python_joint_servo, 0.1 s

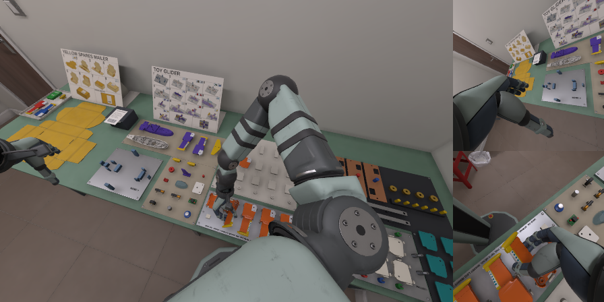R joints 103 25 31 121 25 -3 -52, 259 -139 65, -63 -24 -74, 42 70 -58, 32, tips 13 14 104, 20 58 105, 5 58 105, -8 36 47. L joints 158 28 28 113 38 -9 -16, 520 213 389, 0 0 -100, -100 0 0, 81, tips 13 10 103, 18 -89 104, 3 -89 105, -11 -90 102. Torso joints 828. Base. Head -31 54. Camera 116 -38 748, 50 -30 -81, -52 -85 0
right.servo_j([1.805, 0.432, 0.544, 2.110, 0.445, -0.056, -0.913])
right.gripper.move(0.032)
right.move_thumb(0.013, 0.014, 0.104)
right.move_index(0.020, 0.058, 0.105)
right.move_middle(0.005, 0.058, 0.105)
right.move_ring(-0.008, 0.036, 0.047)
left.servo_j([2.756, 0.488, 0.483, 1.978, 0.669, -0.160, -0.275])
left.gripper.move(0.081)
left.move_thumb(0.013, 0.010, 0.103)
left.move_index(0.018, -0.089, 0.104)
left.move_middle(0.003, -0.089, 0.105)
left.move_ring(-0.011, -0.090, 0.102)
torso.move(0.828)
base.move(0.000, 0.000, 0.000)
head.move(-0.549, 0.948)

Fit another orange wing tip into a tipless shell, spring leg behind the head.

right.servo_j([1.757, 0.443, 0.558, 2.057, 0.448, -0.087, -0.948])
right.gripper.move(0.018)
right.move_thumb(0.015, 0.036, 0.099)
right.move_index(0.019, 0.048, 0.102)
right.move_middle(0.005, 0.048, 0.102)
left.servo_j([2.755, 0.488, 0.483, 1.979, 0.669, -0.159, -0.275])
